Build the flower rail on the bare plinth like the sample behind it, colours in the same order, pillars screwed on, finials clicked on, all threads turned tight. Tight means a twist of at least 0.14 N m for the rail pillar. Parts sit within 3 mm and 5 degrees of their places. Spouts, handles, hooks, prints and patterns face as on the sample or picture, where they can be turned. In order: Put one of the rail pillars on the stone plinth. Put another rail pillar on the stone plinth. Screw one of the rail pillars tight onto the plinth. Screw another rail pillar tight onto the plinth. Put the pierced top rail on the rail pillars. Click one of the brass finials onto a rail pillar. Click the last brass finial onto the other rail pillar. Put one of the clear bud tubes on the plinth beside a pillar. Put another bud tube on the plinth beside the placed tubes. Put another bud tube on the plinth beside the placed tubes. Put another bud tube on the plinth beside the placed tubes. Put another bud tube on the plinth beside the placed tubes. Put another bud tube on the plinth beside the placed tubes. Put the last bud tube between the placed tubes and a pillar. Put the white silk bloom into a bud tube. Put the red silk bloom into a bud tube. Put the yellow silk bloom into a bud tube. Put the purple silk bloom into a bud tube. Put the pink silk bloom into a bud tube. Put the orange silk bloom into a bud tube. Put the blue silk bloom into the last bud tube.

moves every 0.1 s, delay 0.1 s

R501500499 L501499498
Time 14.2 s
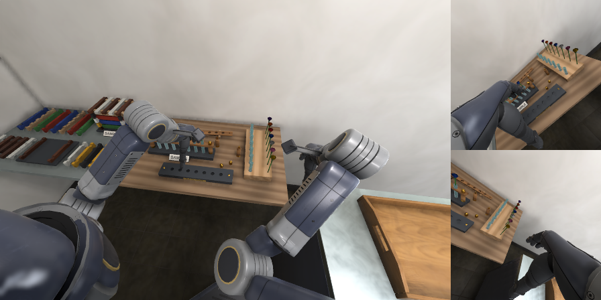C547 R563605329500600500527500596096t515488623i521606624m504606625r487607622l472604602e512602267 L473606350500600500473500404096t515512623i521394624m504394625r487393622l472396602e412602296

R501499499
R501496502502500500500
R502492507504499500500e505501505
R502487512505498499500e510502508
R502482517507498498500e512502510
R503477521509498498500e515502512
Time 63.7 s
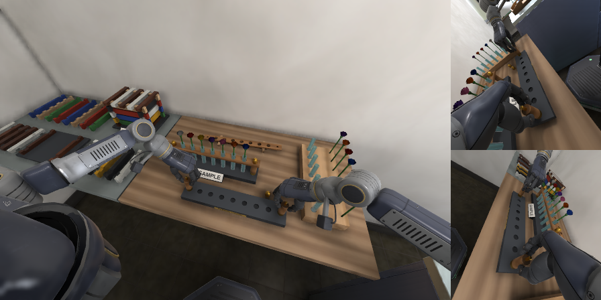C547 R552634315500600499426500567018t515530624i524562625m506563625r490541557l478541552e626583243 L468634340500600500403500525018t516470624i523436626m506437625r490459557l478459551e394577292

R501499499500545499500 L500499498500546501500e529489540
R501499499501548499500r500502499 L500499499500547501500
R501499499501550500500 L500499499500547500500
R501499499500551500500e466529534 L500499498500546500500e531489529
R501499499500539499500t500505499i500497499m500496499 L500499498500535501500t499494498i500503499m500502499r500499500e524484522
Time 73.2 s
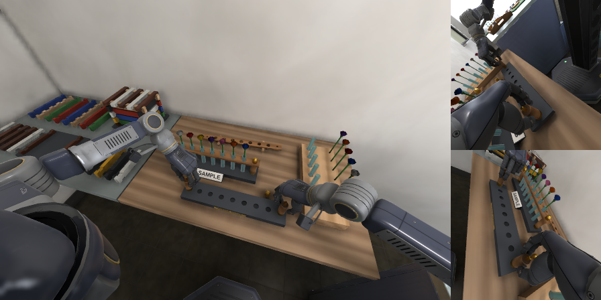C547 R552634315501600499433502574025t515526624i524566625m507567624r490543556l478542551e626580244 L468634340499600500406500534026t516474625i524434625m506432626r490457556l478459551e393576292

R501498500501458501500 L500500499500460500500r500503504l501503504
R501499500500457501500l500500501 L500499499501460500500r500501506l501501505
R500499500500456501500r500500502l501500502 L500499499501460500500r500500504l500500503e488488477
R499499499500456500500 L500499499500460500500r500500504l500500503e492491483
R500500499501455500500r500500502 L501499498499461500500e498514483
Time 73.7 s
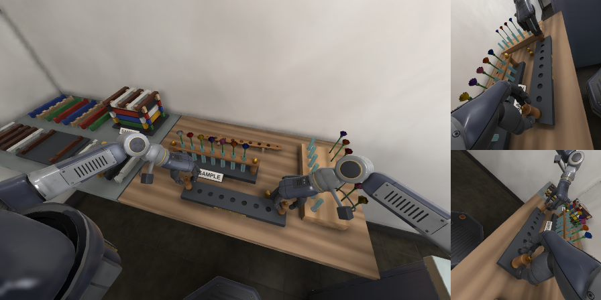C547 R552634315500600499401500511026t515526624i524567625m507567625r490542558l478541553e623580254 L467634340500600500406500466027t515474625i524433625m506432625r490459563l479461557e387573280

R500500500500453500500t500501500i500498500m500500501r500498507l500498506 L501500498500462500500t500497500i500502500m500501500r500500502l500500502e503527486
R500499500500452500500t500505500i500494500m500496501 L500499500500461500500t500494500i500505500m500505500
R500499499500452500500 L500499501500460500500i500505500r500500501
R501500499500465500500t500502500i500494500m500495500e479492527 L500499501501471500500t500495500i500505500m501500500
R501500499500484500500i500498500m500499500 L499499500501486500500t500497499i499501500m500501500
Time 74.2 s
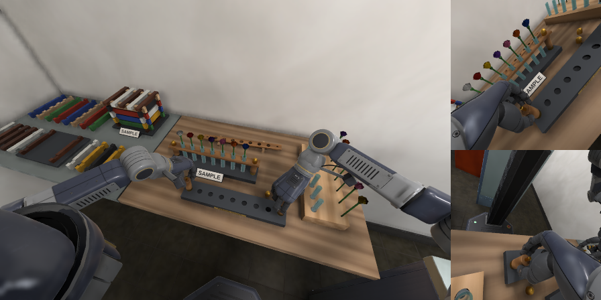C547 R552634315500600500433499425020t516528625i524563626m507564626r490540566l478539559e609576277 L468634339500600499458500409020t515471625i524437626m506435626r490460566l478461559e390587274

Rt500505499i499497499m500498499r500501499 Lt502491497i499502499m500503499r500500498l501500499
Rt500510497i499495498m499496498r500500497l501501498 Lr500500497l501500497
R501500499500514499500t500511497l501501497 L500500500500512501500i499504499
R500500499500535499500i499495498m500495498r500500497e520508474 L500500499500529501500m500503499r500500497l500500497
R500500498501546500500r500500497l501500498 L500499499500537500500t500491498r500500497e488464505
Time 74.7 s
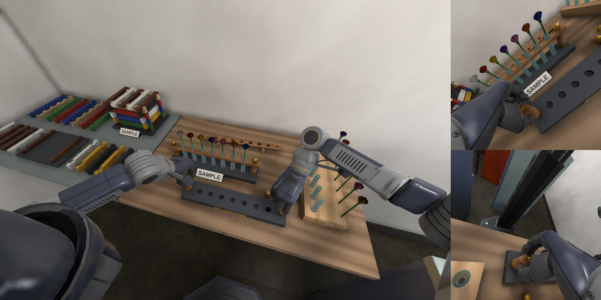C547 R552634315501600499428500431018t514530624i524561625m506563625r490540563l479540557e613577273 L468634340500600500452500412018t516470624i524437626m506437625r490460563l479461557e388582274

R501499499501548500500t502508498r500500497l501500498 L500499499500538500500t499491498i500505498r500500497l500499498
R501499499500547500500r500500497l500500498e522507459 L500499499500539500500t499490498i499506498m500503499r500500497l501499498
R501499499500546501500t503509498i499495499r500500497l500500498 L500499500500540499500m500504499l501499498
R501499499501544500500l500500498e516499464 L501499500500540499500r500499498l500499498
R501499499501544500500r500501498l500501498 L501499499501540499500r499499498
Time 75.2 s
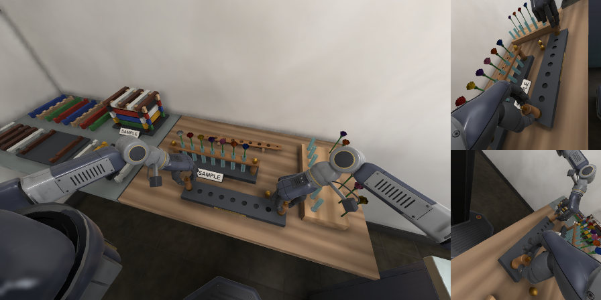C547 R552634315500600499401500512018t515530624i524562625m507563625r490540559l479540554e624580252 L467634340500600499406499466018t516469625i524436625m506436625r491460559l479459553e388574282

R501500499500544500500m499494498l500501498 L501499499500541499500
R501500499500543500500e501514477 L501499499500543500500t499490497r500499498l500499499
R501500499500543499500i499494498r500501499l500501499e492535480 L501499499500544500500
R501500499500544500500 L501499499500545500500
R501500499501544500500 L501499498500546500500r499498499e528491540
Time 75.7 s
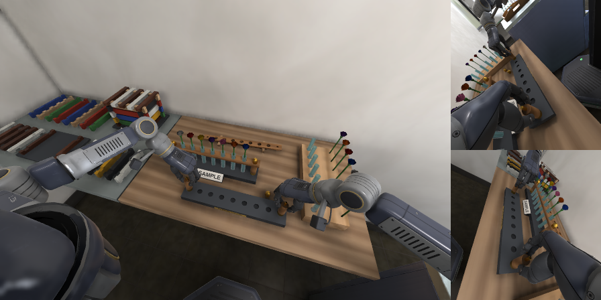C547 R552634315500600499441501580017t515530624i524562626m506563625r490541557l478541552e623590240 L468634340500600500410500543018t516469625i523436625m506436625r490458556l478458551e398576299

R501499499501547499500r499501499 L501499498500547501500
R501499499500549499500 L501499498500547501500
R501499499500551500500 L500499498500547500500e532489531
R501499499500549500500e466521538 L500499498500545500500e530484527
R501499499501532499500 L500499498501529501500
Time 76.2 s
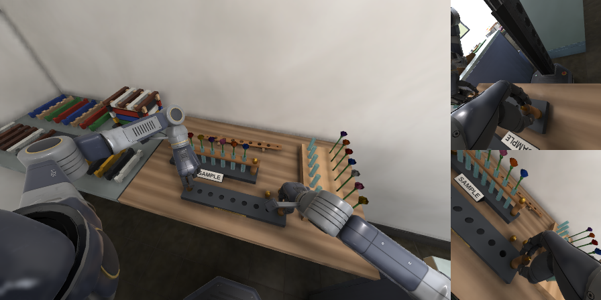C547 R552634315499600500517501599017t515530624i525562625m506563625r490542556l478541551e611604247 L468634340501600500467501594018t516469625i523437625m506437625r490457556l478458551e410572313

Rt501508498m501496498r500501500 L500499498501511501500
R501499498500502499500
Rt501507499i498495499m500497499
Rm500496499
R501499499500498500500 L500499498500498501500t498492498i500504499m500502499
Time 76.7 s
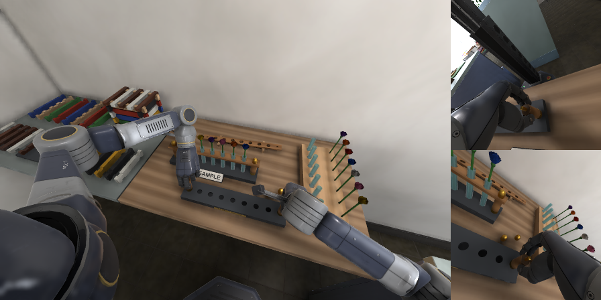C547 R552634315500600500544500590018t516530625i524562626m506563625r490543556l478542551e605607254 L468634340500600500493500600018t516469625i523437625m506437625r490457556l478458551e415569317

R501499499500481500500t500503499i500498499m500499499 L500499498500483500500t499497500i500502500m500501500e491500494
R501500499499461500500t500500499i501501500m500501500 L500499498500465500500t500501500i500499500m500499500
R501500498500451500500t500499500i501502500m500503500e538469467 L500499498500456500500t501502500i499498500m500498500
R501500498500449501500t499497500i500503500m500504500 L501499499500454500500t502502500i500496500m500497500e471508472
R500500498500451501500i500502500 L500499499500454500500t501502500i500497500m500497500
